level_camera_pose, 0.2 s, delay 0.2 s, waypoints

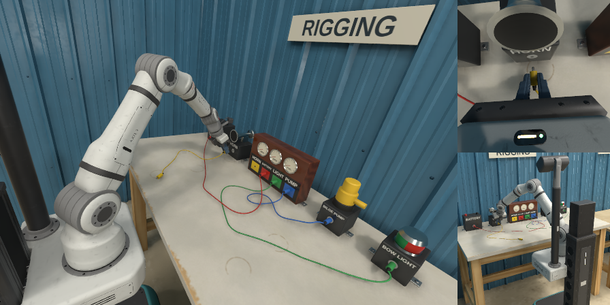R 43 448 996, 44 85 30, 56 0 -83, 13. Base. Camera 497, 5 42 91, 99 -13 0
R511612499544585530556500417013 B500500500

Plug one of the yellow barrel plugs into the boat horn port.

R516612503544585530556500417000
